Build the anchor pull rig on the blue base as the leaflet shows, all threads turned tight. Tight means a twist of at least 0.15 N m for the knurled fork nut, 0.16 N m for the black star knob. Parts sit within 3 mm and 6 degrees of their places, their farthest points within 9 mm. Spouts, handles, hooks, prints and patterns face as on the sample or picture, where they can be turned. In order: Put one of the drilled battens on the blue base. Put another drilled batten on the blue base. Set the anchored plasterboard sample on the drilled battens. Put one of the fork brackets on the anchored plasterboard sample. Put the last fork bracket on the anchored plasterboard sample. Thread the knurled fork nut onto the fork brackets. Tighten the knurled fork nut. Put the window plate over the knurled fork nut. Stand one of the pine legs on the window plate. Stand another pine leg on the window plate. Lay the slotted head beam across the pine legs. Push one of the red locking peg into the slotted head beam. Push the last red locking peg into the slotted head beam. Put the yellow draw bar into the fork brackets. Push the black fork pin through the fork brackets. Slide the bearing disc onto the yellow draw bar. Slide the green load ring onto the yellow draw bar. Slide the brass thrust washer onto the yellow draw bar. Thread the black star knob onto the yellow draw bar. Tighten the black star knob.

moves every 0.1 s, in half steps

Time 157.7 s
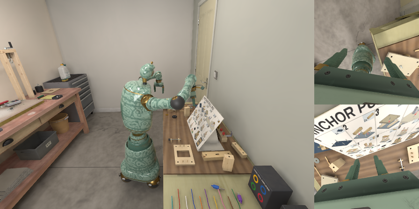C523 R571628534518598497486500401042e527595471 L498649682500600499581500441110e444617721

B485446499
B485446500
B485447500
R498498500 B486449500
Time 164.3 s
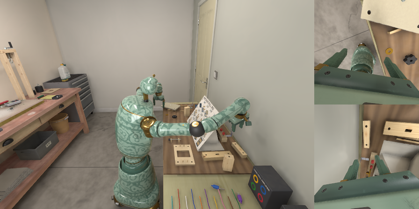C523 R625643457519595525407526472048e549616427 L496664612500600499581500441110e443633656

R531610477506526501500
R529608476506524501500
R523602480504518500500
R516590485503514499500
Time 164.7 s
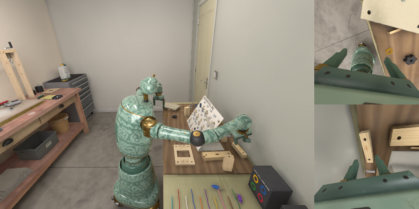C523 R631664453522594526404526487048e549630424 L496664612500600499581500441110e443633656

R508566493
R501542498500502500500
R498520499
R498506499
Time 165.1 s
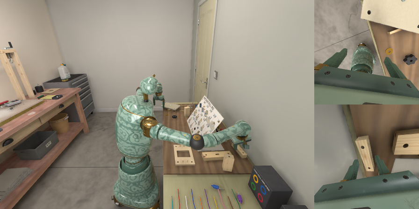C523 R632675452523594526404526491048e549636423 L496664612500600499581500441110e443633656

hold
hold
hold
R502510505
R505520509
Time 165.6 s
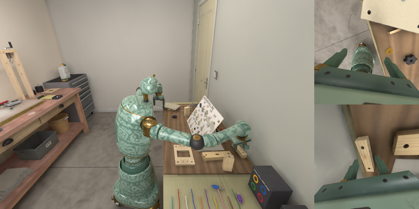C523 R632675452523594526404526491048e549636424 L496664612500600499581500441110e443633656

R505526509
R505526509
R504516506
hold
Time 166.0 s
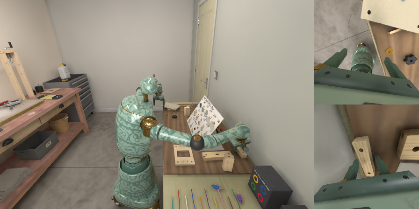C523 R633681454523594526404526491048e550639425 L496664612500600499581500441110e443633656

hold
R498498499500500500460
R498498499500500500460
R498498499500500500460
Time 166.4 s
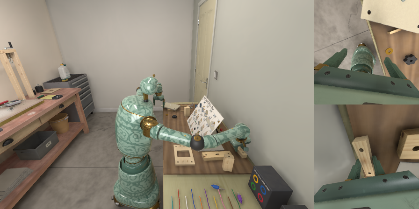C523 R633681454523594526404526491029e550638425 L496664612500600499581500441110e443633656

hold
hold
hold
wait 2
R500480500
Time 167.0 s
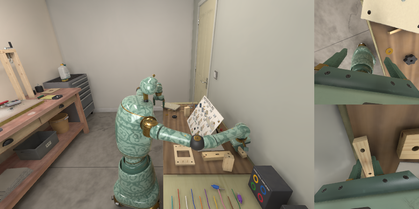C523 R633681454523594526404526491029e550638425 L496664612500600499581500441110e443633656

R498458499
R492428503
R485404504
R480390506497498501500
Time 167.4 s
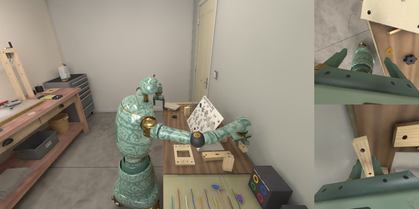C523 R632666454523594526404526491029e550631425 L496664612500600500581500441110e443633656

R474386508497496501500
R470384508497496501500
R464384505496496503500
R460386505496496503500
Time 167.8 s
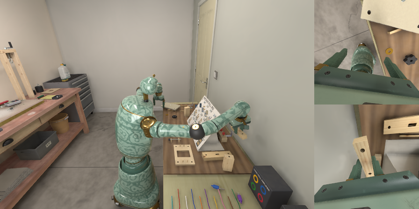C523 R626644455522595524404525488029e549617426 L496664612500600500581500441110e443633656

R455388505496496503500
R447392504496498505500
R437396501494498504500
R422408500493498505500
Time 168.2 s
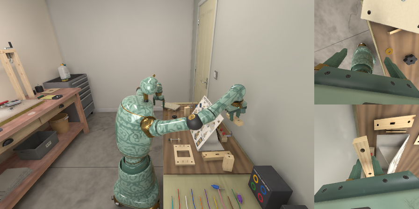C523 R616620456519596521404523485029e544602427 L496664612500600500581500441110e443633656

R408424498492500507500
R394458494491502509500
R387492490493504510500
R393522491493506510500e451514430
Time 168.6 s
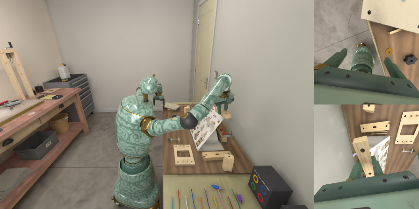C523 R592607455515598514402517486029e534597417 L496664612500600499581500441110e443633656

R409538492495504511500e460520441
R434536495496502509500
R457526497497502505500
R479514499
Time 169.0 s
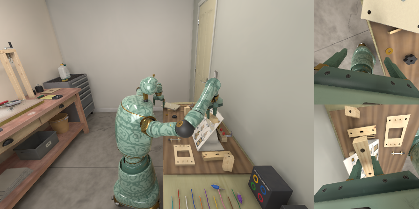C523 R577614453510599510401512488029e527601407 L496664612500600499581500441110e443632656

hold
hold
hold
B501502500
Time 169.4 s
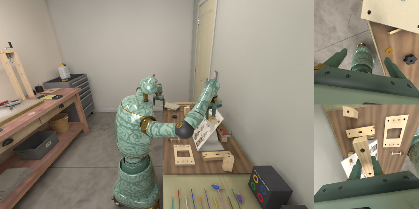C523 R576614453510599510401511488029e527602406 L496664612500600500581500441110e443632656

B502508500
B504517500
B507526500
B510534500
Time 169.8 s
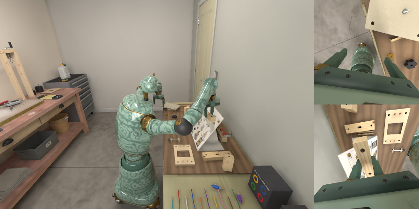C523 R576614460510599511401511488029e527602413 L496664619500600500581500441110e443632663

B512541499
B514547499
B515553500
B516558500
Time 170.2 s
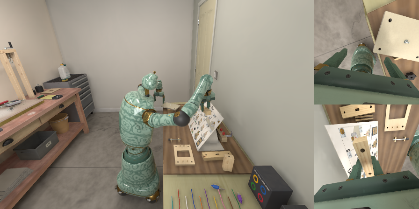C523 R577615485510599511401511488029e528602435 L497664644500600500581500441110e444632684

B517562499
B518564499
B518565500
B518565500
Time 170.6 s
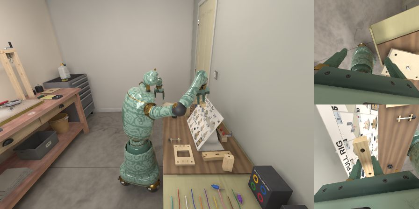C523 R578614515510599510401511488029e529602464 L498664674500600500581500441110e445632714

B518563500
B518561500
B516557499
B515552499
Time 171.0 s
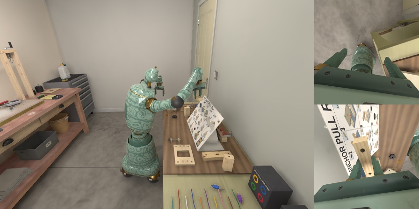C523 R579614542510599510401511489029e529602492 L500664702500600499580500441110e446632742

B513547500
B511540500
B509533500
B507525500
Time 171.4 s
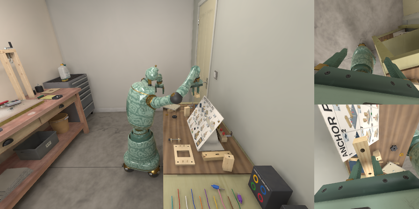C523 R579614560510599510401511489029e530602511 L500664719500600499580500441110e447632761

B505516500
hold
hold
hold
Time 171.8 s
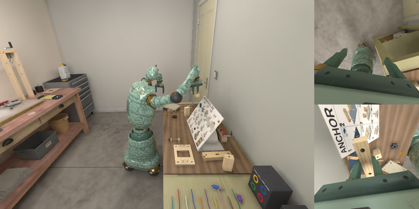C523 R579614562510599510401511489029e530602515 L500664721500600500580500441110e447632765

hold
hold
E495500
E474500
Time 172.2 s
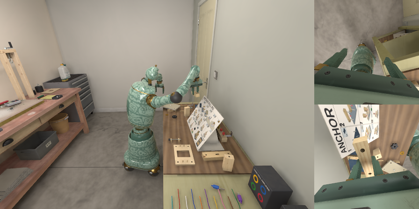C523 R579614562510599510401511489029e530602515 L500664721500600500580500441110e447632765

E442500
E412500
E395500
E397500
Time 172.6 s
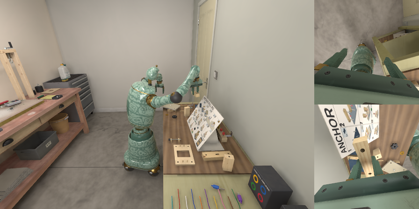C523 R579614562510599510401511489029e530602515 L500664721500600499580500441110e447632765

E418500
E451500
hold
hold
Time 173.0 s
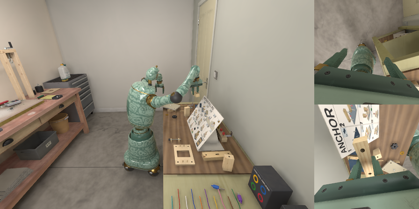C523 R579614562510599510401511489029e530602515 L500664721500600499580500441110e447632765

hold
hold
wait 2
R503500508498484498500
R509500519495466495500
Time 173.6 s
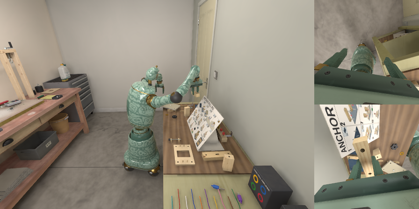C523 R580614562510599510402511487029e531602516 L500664721500600500580500441110e447632765

R518500533492446491500
R524502543490428490500
R527504550488414488500
R527506554488408488500
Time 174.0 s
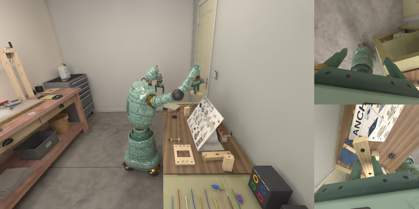C523 R585615572512599508425514436029e535598522 L500664721500600500580500441110e447632765

R527506554488406488500
R529508554486404488500
R530510556484404489500
R530512556484404489500
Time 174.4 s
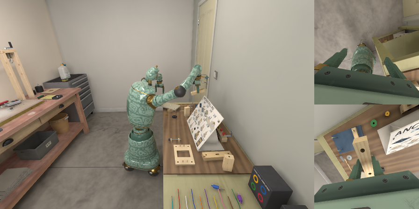C523 R591618584514599506489507401029e540595532 L500664721500600500580500441110e447632765

R529516554486404488500
R529520554484406491500
R529524554482406491500
R529526554482404491500
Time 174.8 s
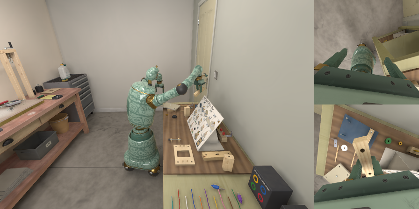C523 R597621595516599504551496414029e545594542 L500664721500600500580500441110e447632765

R529530554482404491500
R529534554482406491500
R529538554481406493500
R529540554479406494500
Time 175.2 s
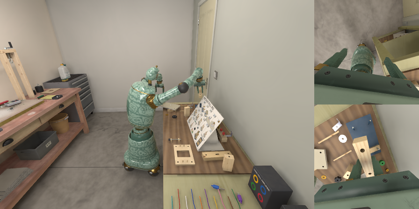C523 R605630609519598502597482481029e550595553 L500664721500600500580500441110e447632765

R529542554479406494500
R529546554479406494500
R529548554479406495500
R529550554479406495500
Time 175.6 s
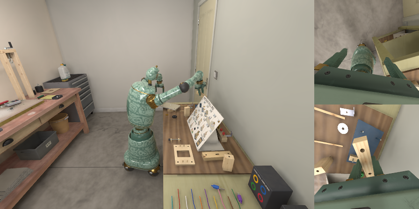C523 R612641621521598500583482553029e554599566 L500664721500600500580500441110e447632765

R529552554477408496500
R529552552477410496500
R524554547479420497500
R520556535483436497500
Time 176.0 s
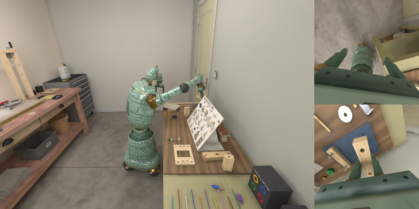C523 R618653633523597498531494595029e556605580 L500664722500600500580500441110e447632765

R511550518491464497500
R503538504
R500520498
R498504498500500500500
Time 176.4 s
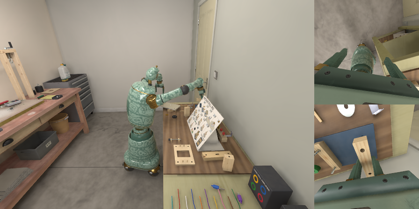C523 R619662635524597498515498599029e557610582 L500664721500600500580500441110e447632765

hold
hold
hold
R500500500498500500500
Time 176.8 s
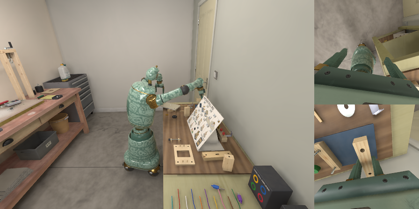C523 R619662635524597498515498599029e557610582 L500664721500600499580500441110e447632765

R500504500
R498506500498500498500
R498506500
R498506500
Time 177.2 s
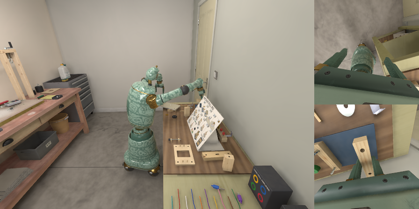C523 R619663635525597497515499599029e557611582 L500664721500600499580500441110e447632765

R498506500
R500506498
R500506498
hold
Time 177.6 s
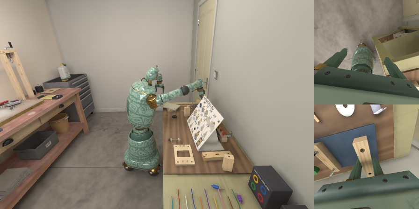C523 R619665635525597497515499599029e558612582 L500664721500600499580500441110e447632765

hold
hold
R500512500
R500530498
R500538498
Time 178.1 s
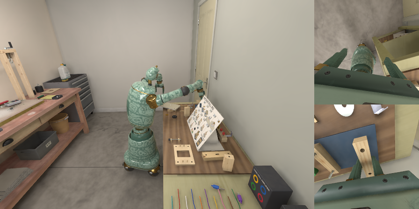C523 R619668635525597497515499599029e558613582 L500664722500600499580500441110e447632765

R500538498
R500534500
R500532500
R500522500
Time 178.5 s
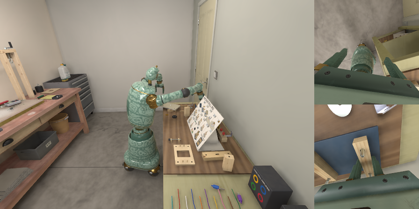C523 R620677635525597497515499599029e559618581 L500664721500600499580500441110e447632765

R500512498
R500504498
hold
hold
R500500500500500500513
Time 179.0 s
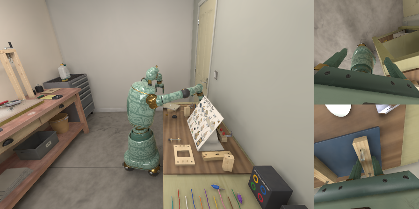C523 R620678635525597497515499599029e560618581 L500664722500600499580500441110e447632765

hold
hold
hold
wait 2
R498488498
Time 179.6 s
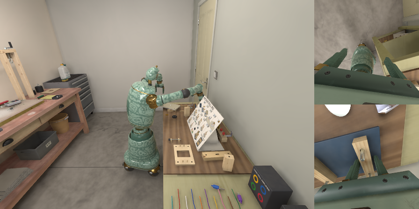C523 R620678635525597497515499599042e560619581 L500664721500600499580500441110e447632765

R498468498
R498446500
R500434500
R482436499500502502500
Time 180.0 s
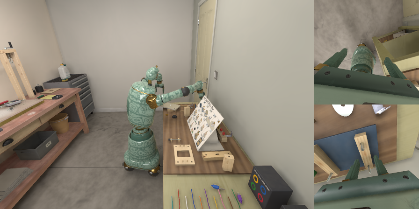C523 R620668635525597497515499599042e558613582 L500664721500600499580500441110e447632765

R447444501503508504500
R415462500503512506500
R389484501503516508500e497478444
R374498501504518510500e496488442
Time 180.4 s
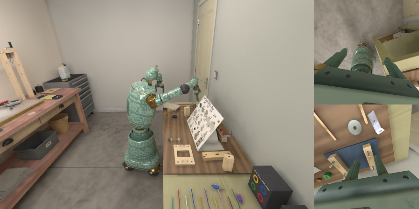C523 R603660635521598497523498597042e557605572 L500664721500600499580500441110e447633765

R370502500504518511500e494486452
R368500500504520511500e494488466
R368502502504520511500
R370502502504518511500
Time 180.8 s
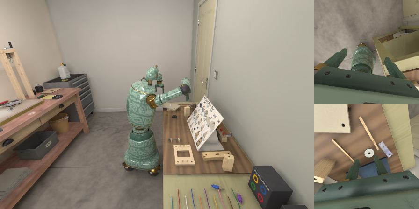C523 R578660635515599498536497593042e555603564 L500664721500600499580500441110e447632765

R368502502504518511500
R368502502502520514500
R368502500502520514500
R376508501502518512500
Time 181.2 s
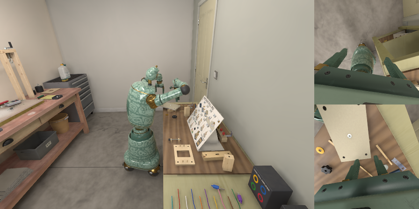C523 R549661635507600499549498587042e556604564 L500664721500600499580500441110e447632765

R392518500502516510500
R423528501501510508500
R464538500
R490532500
